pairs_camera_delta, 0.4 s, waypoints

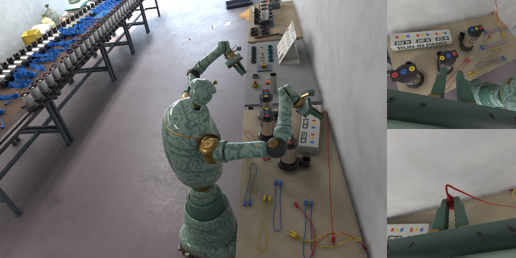R 621 -65 1479, 85 50 19, -20 62 -76, 12. L 319 -362 1936, 61 79 0, -69 53 -50, 19. Base. Camera 1428, -17 -78 -61

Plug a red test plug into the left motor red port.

R: position x=+18 y=-24 z=+72 rotation rx=-0.1 ry=-2.7 rz=-2.3 grip=-12 | L: position x=+0 y=+0 z=+0 | base forward=+0 left=+0 turn_left=+0.0
